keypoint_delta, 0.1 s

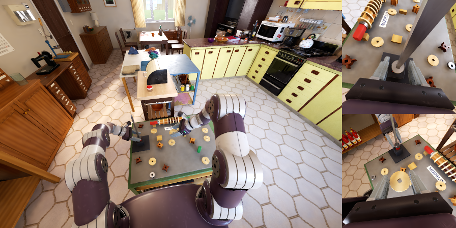R 16 612 452, -70 70 14, 20 0 98, 56. L -253 757 508, 70 70 16, 23 0 -97, 52. Base. Camera 878, 0 71 71, 100 0 0

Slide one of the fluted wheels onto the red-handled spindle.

R447470507500498508499498496 L499500500 B500500500
